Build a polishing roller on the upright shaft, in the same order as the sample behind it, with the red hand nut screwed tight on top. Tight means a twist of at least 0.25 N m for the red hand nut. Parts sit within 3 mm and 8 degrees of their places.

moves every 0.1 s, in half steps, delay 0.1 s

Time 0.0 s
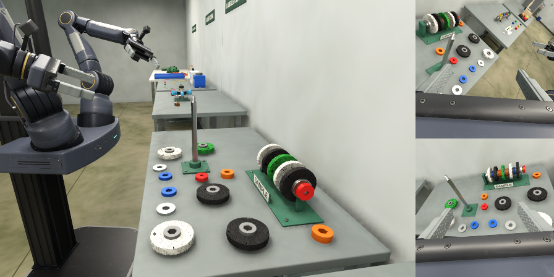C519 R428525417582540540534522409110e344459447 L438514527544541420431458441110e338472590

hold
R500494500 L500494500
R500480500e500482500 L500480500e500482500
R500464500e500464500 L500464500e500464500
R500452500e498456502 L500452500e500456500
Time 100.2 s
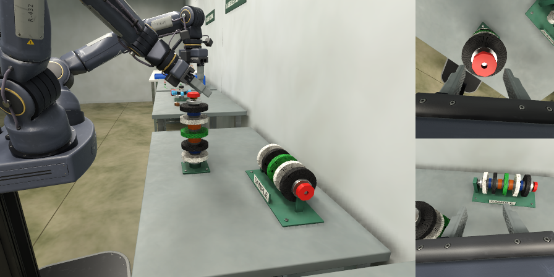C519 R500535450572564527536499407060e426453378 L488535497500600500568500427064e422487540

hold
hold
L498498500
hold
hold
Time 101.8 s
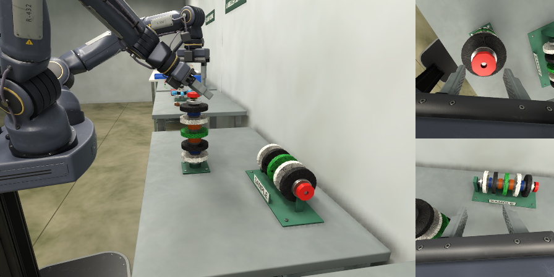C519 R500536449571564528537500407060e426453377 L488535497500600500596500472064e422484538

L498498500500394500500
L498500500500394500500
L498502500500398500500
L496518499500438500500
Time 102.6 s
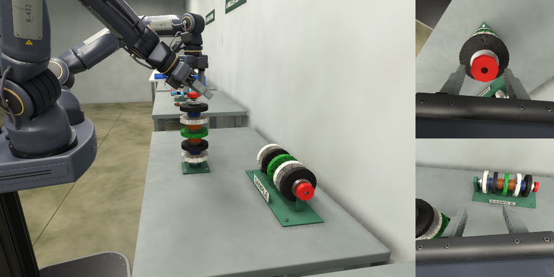C519 R500536449571564528537500407060e426453377 L488542497500600500569500572064e420482537

hold
hold
L498498502500500500460
L498498502500500500460
L498498500500500500460
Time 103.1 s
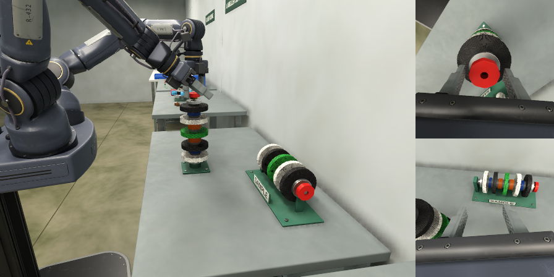C519 R500536449571564528537500407060e426453377 L488545497500600500569500572064e421483538

hold
L496498499500500500460
L498498502500500498490
L498498502500508498490
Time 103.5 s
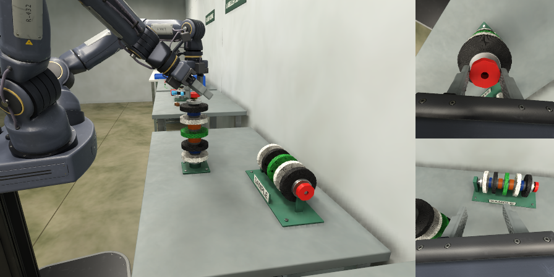C519 R500536449571564528537500407060e426453377 L488545497500600500569500572049e421483538

L498498502500546500490
L498498502500586500500e509522511
L498498502500606500500
L498498502500606500500
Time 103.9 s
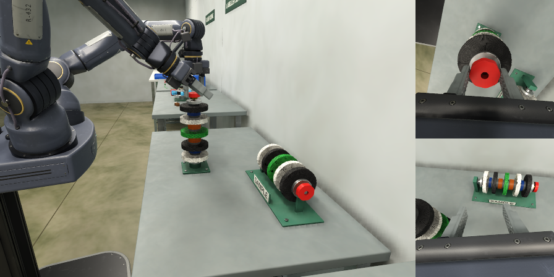C519 R500536449571564528537500407060e426453377 L488545497500600500589500545049e421485539

L500498502500606500500
L500498502500608500500
L500498502500608500500
L500498502500608500500e507524507
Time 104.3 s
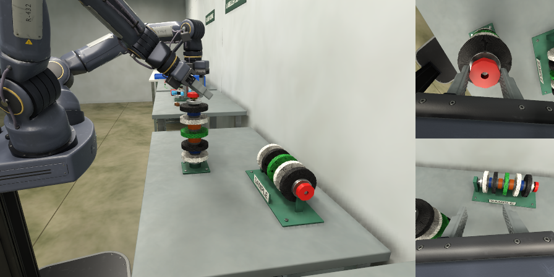C519 R500536449571564528537500407060e426453377 L487545497500600500591500459049e423488541

L500498502500608500500
L500498502500608500500
L502498502500608500500
R498498500 L502498500500608500500
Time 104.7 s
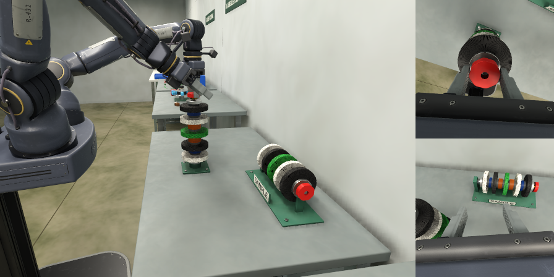C519 R500536449571564528537500407060e426453377 L487545497500600500533500406049e424492542

L502498500498608498500
L502498500498606498500e505518505
L502498500498610498500
L502498500498608500500
